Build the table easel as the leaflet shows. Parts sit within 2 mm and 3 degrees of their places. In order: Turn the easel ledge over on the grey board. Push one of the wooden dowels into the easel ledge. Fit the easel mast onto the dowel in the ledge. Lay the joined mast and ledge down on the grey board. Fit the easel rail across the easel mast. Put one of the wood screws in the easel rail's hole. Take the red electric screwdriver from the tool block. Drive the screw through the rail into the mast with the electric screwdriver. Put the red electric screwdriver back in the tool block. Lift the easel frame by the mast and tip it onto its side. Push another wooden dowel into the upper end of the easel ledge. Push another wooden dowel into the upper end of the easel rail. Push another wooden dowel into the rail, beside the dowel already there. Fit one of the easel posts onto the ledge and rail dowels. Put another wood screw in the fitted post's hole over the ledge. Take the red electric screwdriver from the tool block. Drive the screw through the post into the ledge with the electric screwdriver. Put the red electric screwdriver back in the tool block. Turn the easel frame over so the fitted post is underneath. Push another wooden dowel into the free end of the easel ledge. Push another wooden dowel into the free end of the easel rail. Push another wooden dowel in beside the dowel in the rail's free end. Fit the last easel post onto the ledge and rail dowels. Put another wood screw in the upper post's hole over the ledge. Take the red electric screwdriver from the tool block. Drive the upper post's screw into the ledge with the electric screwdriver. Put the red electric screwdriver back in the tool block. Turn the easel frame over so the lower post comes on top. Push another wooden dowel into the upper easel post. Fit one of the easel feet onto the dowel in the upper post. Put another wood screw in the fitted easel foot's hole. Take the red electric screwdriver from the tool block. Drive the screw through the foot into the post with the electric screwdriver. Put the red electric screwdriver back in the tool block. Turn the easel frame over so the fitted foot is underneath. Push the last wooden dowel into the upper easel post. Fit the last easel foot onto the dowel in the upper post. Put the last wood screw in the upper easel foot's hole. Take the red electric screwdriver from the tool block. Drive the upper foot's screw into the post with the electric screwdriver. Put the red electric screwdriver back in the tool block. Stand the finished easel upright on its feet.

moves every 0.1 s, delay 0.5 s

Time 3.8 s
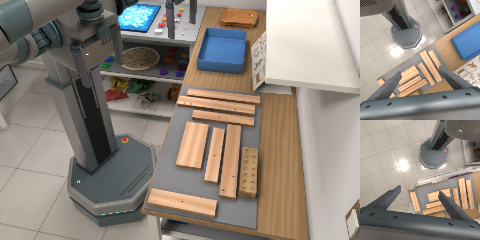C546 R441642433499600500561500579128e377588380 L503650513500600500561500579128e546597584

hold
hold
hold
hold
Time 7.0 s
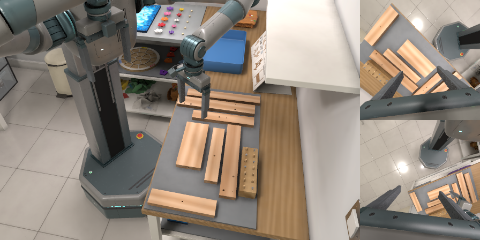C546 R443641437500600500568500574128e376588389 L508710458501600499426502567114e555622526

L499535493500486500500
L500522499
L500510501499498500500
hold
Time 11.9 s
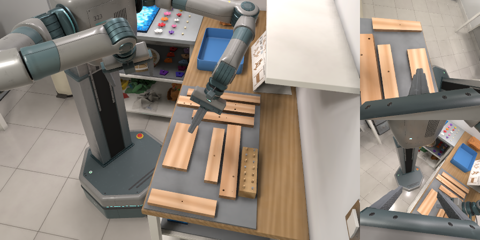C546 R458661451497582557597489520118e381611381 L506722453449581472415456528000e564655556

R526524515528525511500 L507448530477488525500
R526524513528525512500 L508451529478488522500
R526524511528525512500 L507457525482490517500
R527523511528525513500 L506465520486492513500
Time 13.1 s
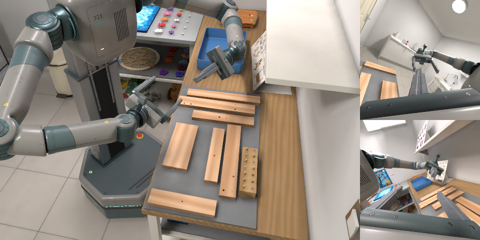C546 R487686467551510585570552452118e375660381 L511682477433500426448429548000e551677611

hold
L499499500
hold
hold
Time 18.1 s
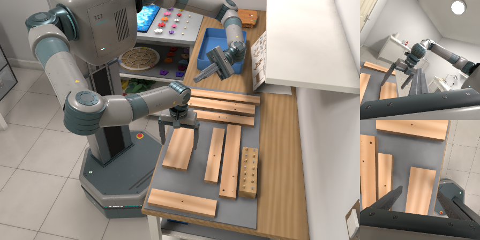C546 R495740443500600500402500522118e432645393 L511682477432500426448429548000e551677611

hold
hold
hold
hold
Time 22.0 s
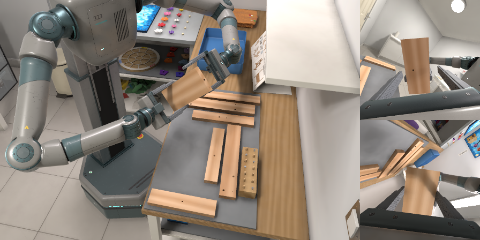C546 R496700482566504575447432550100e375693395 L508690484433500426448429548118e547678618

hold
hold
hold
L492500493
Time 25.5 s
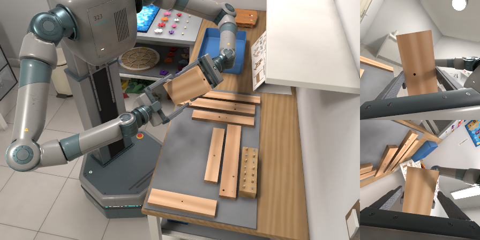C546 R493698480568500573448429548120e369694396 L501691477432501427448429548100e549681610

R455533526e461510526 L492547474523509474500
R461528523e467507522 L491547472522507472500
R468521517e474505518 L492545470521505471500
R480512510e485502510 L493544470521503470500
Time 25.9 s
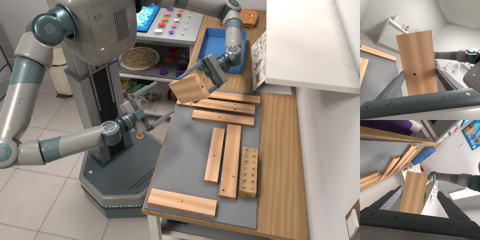C546 R476706478568501573448429548120e350696402 L502700476425525439444428540100e556672601

Re494501504 L495542471520501470500
R497501501 L496540473519499469500
R499500501 L498539475518497469500
L498537479518495469500
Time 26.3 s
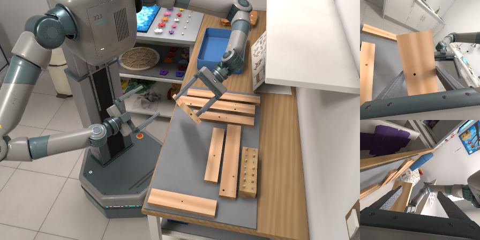C546 R462716486568500573448429548120e337699410 L499717467433562459426439527100e564661576

L499536482518493470500
L500535487516492473500
L501535492514492477500
L501532498509495485500
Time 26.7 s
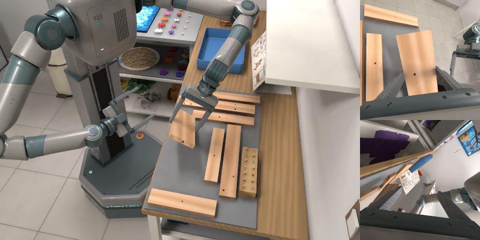C546 R460718486568500573448429548120e335699411 L498732457461590478408464515100e562650544

L500527501
L500516502
hold
L499500502
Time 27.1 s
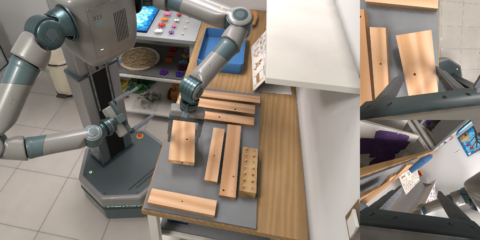C546 R459718486568500573448429548120e335699411 L499745451494600497400494502100e550647517

hold
hold
hold
hold
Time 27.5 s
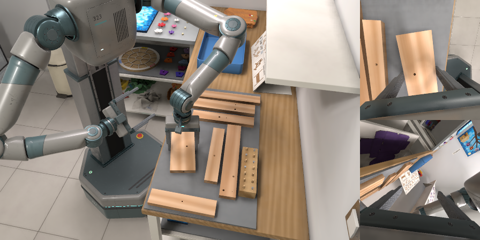C546 R459718487568500573448429548120e335699411 L499752451501600500400501500100e546651512

R501500502 L500499502
L501499502
hold
hold
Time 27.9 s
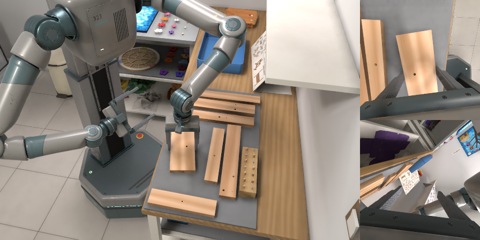C546 R459718486568500573448429548120e335699411 L499753451500600500400500500100e546651512

hold
L500498501500500500514
hold
hold
L500496502
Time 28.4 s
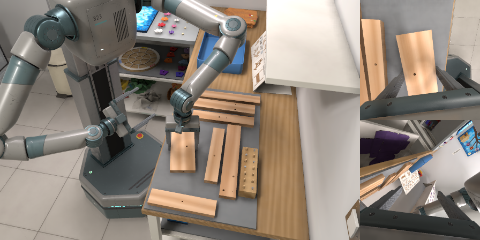C546 R460718487568500573448429548120e335700411 L499753451500600500400500501100e546651512

L499487502
L502477501500501500500
L518471499499503500500
L537472497499505500500
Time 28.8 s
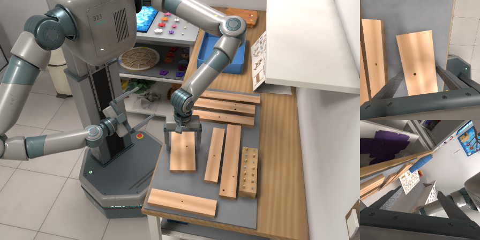C546 R460718487568500573448429548120e335700411 L499752451500600500400500500114e546651512

L554478495499506500500
L561483492500506500500
L563488490500506500500
L563489488500505500500
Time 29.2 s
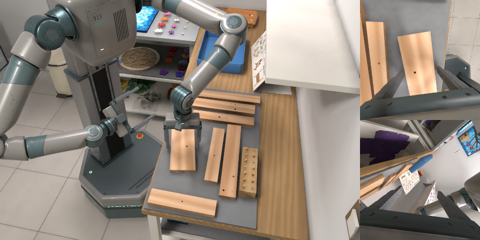C546 R460718487568500573448429548120e335700411 L500746451500600500400500502114e548647513

L563489487500504500500
L563488487500504500500
L563486487499504499500
L563485488499504499500
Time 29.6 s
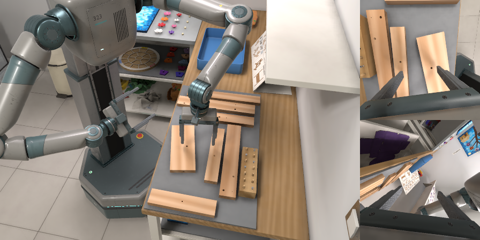C546 R460718487568500573448429548120e335700411 L520740448500600500400500509114e553643521

L560481491499504499500
L554482495500504499500
L538494499500504499500
L521507502
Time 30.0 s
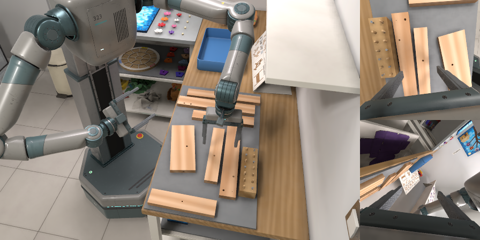C546 R460718487568500573448429548120e335700411 L541736444499600500401499514114e554642523

L508512502
hold
L500502501
hold
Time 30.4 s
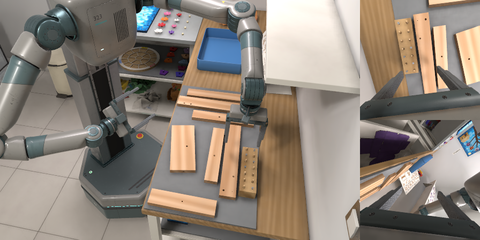C546 R460718487568500573448429548120e335700411 L561731441500600500402500519114e554641523

hold
hold
hold
L500501502500500500460
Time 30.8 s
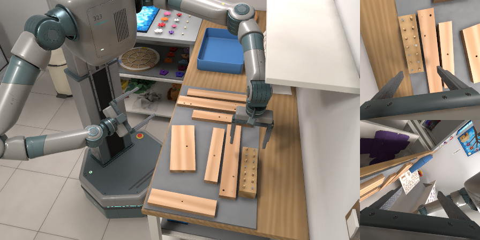C546 R460718487568500573448429548120e335700411 L563734441500600500402500520114e554643523

L500504502500500500460
L500506502500500500460
L500507501500500500460
L501508501500500500464
L501510501
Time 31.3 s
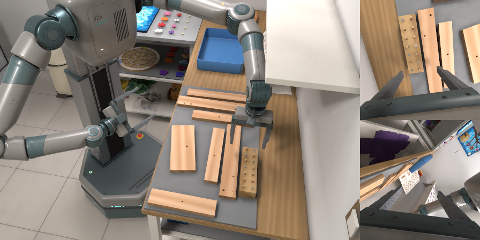C546 R460718487568500573448429548120e335700411 L563735441500600500402500520108e554643523

L500512501
L499513501e496507495
L499509502
L500504502
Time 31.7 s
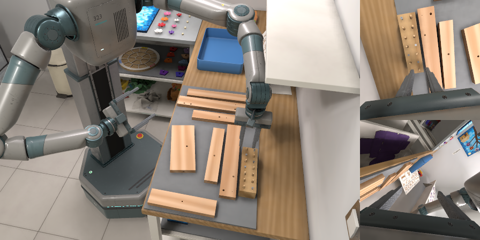C546 R460718487568500573448429548120e335700411 L563737442500600500402500520019e554645523

hold
hold
L500499501499500500483
hold
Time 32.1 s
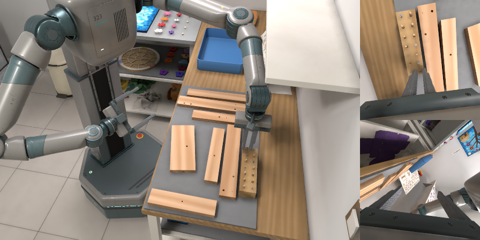C546 R460718487568500573448429548120e335700411 L563741441500600500402500520017e553647522

hold
hold
L499497501
L499484502501500500500
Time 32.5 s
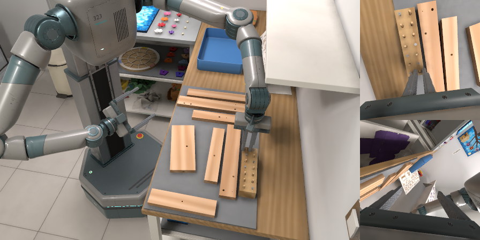C546 R460718487568500573448429548120e335700411 L563742442500600500402500520007e553647522

L496470502
L478468504501498500500
L456478507501496500500
L439491510501495501500
L433498511501495501500
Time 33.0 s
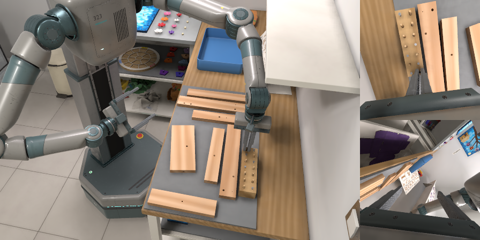C546 R460718487568500573448429548120e335700411 L563742442500600500402500520006e553646522

R500499501 L432501512501494501500
L431500513501494501500e495495491
L431497514500494501500e494493489
L431495514500494501500
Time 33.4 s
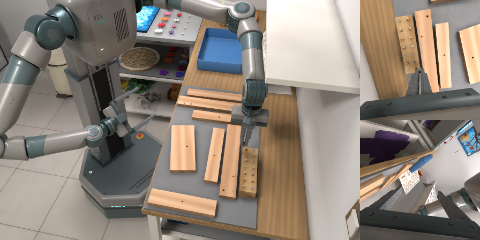C546 R460718487568500573448429548120e335700411 L554733442501600501402501517006e555640524

L434495515499494500500
L439496514499493500500
L454504511
L471513508500496501500
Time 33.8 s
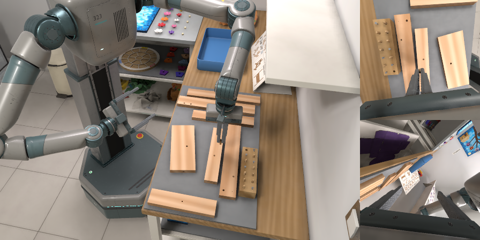C546 R460718487568500573448429548120e335699412 L531733446500600501401500510006e554638522

L487513504
hold
L499502501
hold
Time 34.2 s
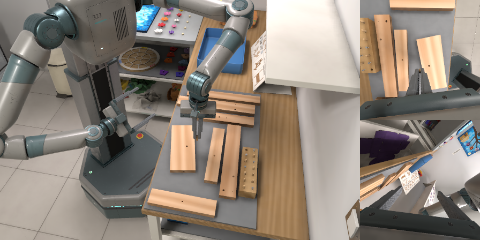C546 R460718487568500573448429548120e335699412 L508732450501600500400501503006e551637517

hold
hold
hold
L500507501
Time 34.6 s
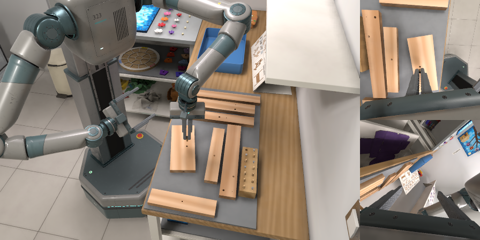C546 R460718487568500573448429548120e335699412 L503735451500600501400500500006e550639516

L500514502
L500518502
L501515501499500500500
L500512501
L500510501
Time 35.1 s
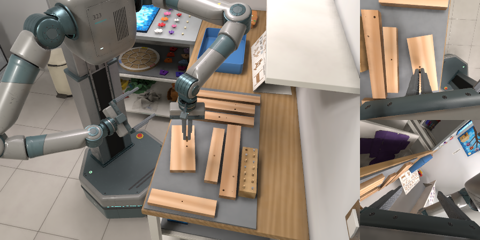C546 R460718487568500573448429548120e335699412 L503736451500600500400500501006e550640516

L500509501
L500508501
hold
hold
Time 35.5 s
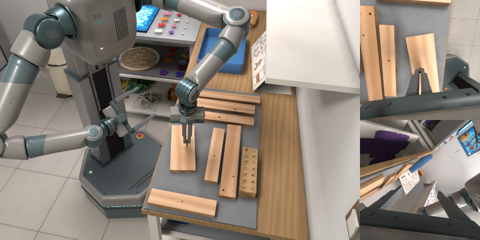C546 R460718487568500573448429548120e335699412 L503742451500600500400500501006e549644515

L500502501
hold
hold
hold
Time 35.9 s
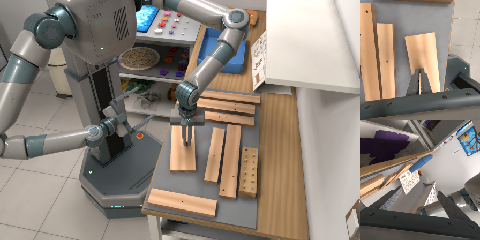C546 R460718487568500573448429548120e335699412 L503745451500600500400500501006e549646515

hold
L500499501500500500510
L500498502500500500509
hold
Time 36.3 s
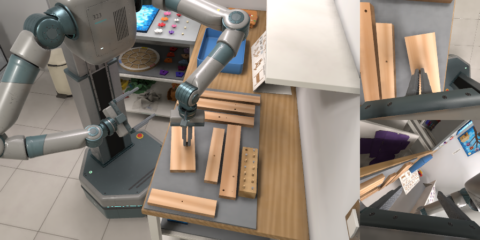C546 R460718487568500573448429548120e335699412 L503745451500600500400500501006e549646515

L499495501
L500488501
L499481501
L494482501
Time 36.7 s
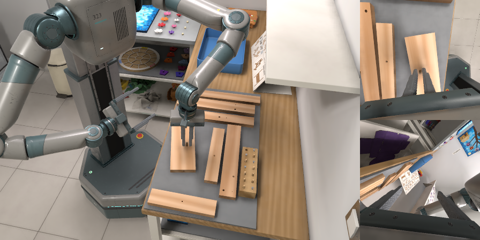C546 R460718487568500573448429548120e335699412 L503745451500600500400500501015e549646515

L488489502
L488500502
L493507501
L498510501
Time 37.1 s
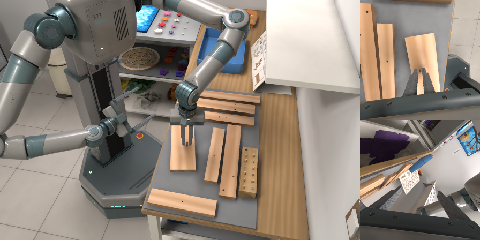C546 R460718487568500573448429548120e335699412 L503742451500600500400500500015e549644515

L500510501
L500509502
L499508502
L499511502
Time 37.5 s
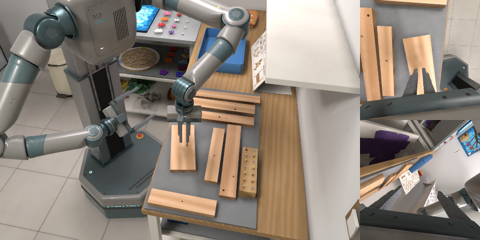C546 R459718487568500573448429548120e335699412 L500741451500600500400500501015e548644514

L498513501
L498514502500500500500
L498515502
L499515503
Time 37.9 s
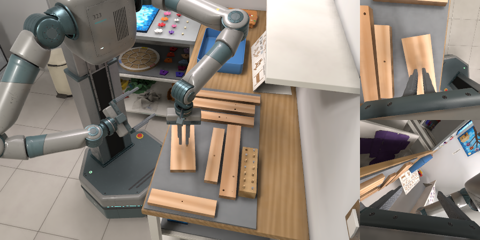C546 R459718487568500573448429548120e335699412 L500743451500600500400500500015e548645514

hold
hold
hold
L499497503500500501500e502496502
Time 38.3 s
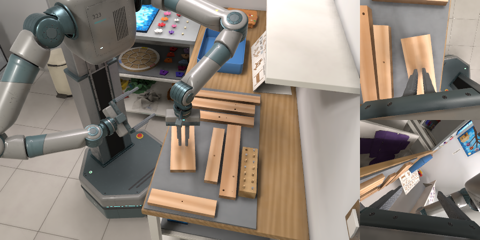C546 R459718487568500573448429548120e335699412 L499744450502600499400502500015e547646513

L501482504499498501500e504485503
L508475515499492501500e513482516
L517474528498485502500e523483533
L524485542499480503500
L528495548499478503500
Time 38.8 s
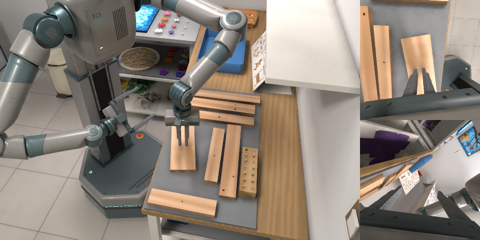C546 R459718487568500573448429548120e335699412 L499744450502600500400502500015e547646512

L530501550500477503500
L530502550500477502500
L529502549500477502500
L529501549501477501500e517499554
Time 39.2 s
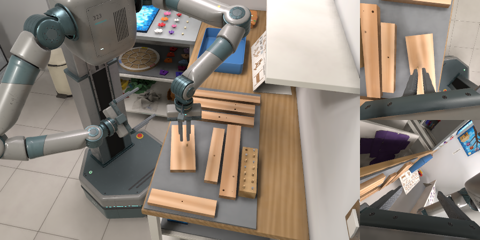C546 R460718486568500573448429548120e335699412 L503737456501600499401501490015e553640521

L528500549501477501500e515497556
L529498548501477501500e511496554
L529497547501477501500
L529496547501478501500
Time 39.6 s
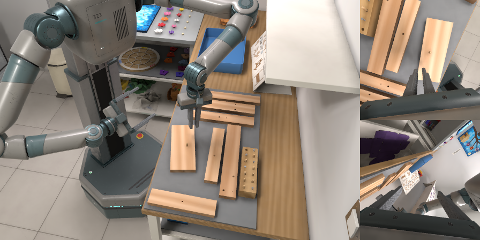C546 R460718487568500573448429548120e335699412 L513737473498600498407498463015e562642541

L529495548501478500500
L529493548501477500500
L529492548502477500500e498494558
L530491549502477499500e495492557
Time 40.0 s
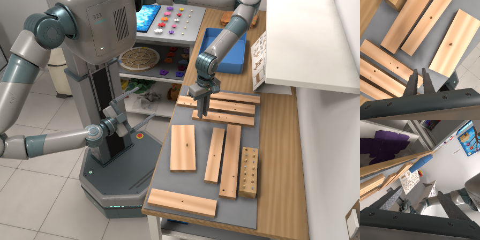C546 R460718487568500573448429548120e335699412 L523737489498600497421497439015e566640561

L530492550502477499500e492492557
L530492550501477499500e489492559
L528494547501478499500
L526498542501480499500
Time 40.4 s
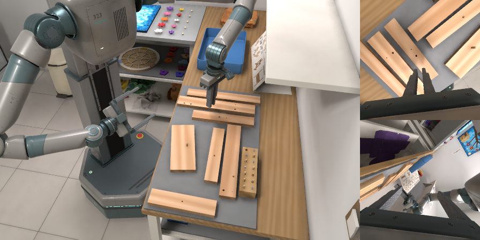C546 R460718487568500573448429548120e335699412 L533736506498600497441497420015e566640583

L518508530501485499500
L511517517501491499500
L503516507501496499500
hold
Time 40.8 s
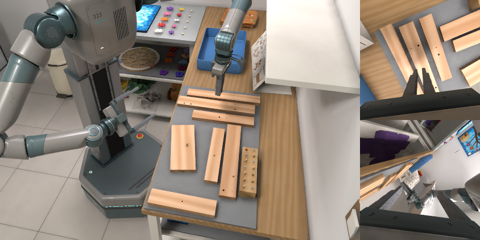C546 R460718487568500573448429548120e335699412 L543733523499600498465498406015e563637604

hold
L499499500
hold
hold
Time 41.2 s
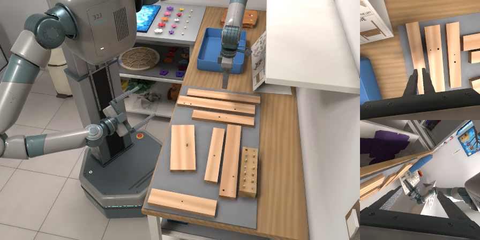C546 R460718487568500573448429548120e335699412 L549736533499600499481499402015e560639611

hold
hold
hold
L499499500
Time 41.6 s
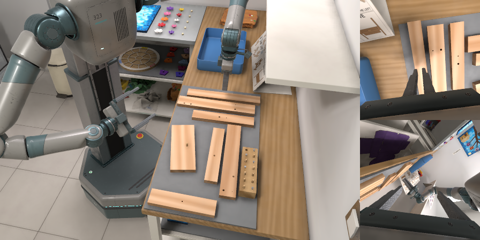C546 R460718487568500573448429548120e335699412 L549738533500600500482500402015e560639611

L499499499
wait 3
L498502501500500500540
L498504501500500500540
L498506501500500500528
L499507500
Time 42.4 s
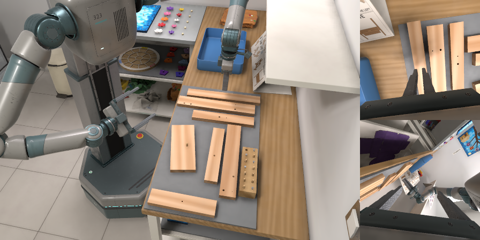C546 R460718487568500573448429548120e335699412 L549738532500600500482500402015e560639611

L498510500
L498515501
L497522501
L498527501e502511490
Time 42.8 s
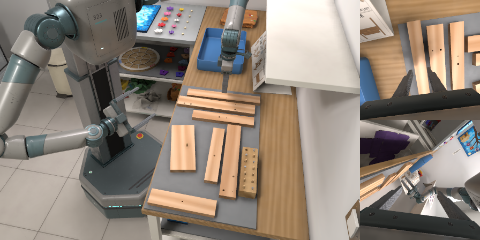C546 R460718487568500573448429548120e335699412 L549739532500600500482500402055e560640611

L499526500e502510490
L499521501e502506492
L498513501e501505495
hold
